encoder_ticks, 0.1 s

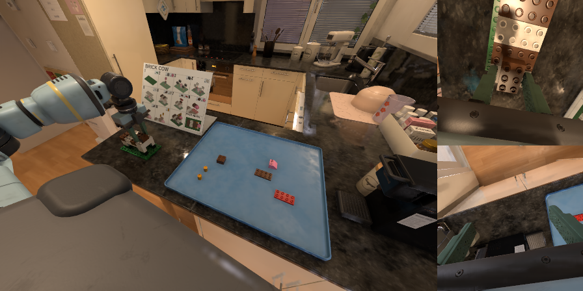R joints 4 118 45 135 128 -89 59, 289 -286 1169, 0 0 -100, 0 100 0, 110. L joints 86 86 -64 97 89 -92 -76, 401 560 1000, 1 0 -100, 100 8 1, 38. Torso joints 463. Base. Head 30 43. Camera 150 41 1386, 64 36 -68, 49 -87 0
2098,3388,2558,3580,3503,1037,2718,110,3023,3031,1322,3149,3056,996,1188,38,463,0,0,2048,2385,2537

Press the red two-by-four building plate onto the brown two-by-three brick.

2097,3388,2557,3580,3502,1037,2717,110,3044,3022,1345,3163,3060,951,1211,38,463,0,0,2048,2385,2537
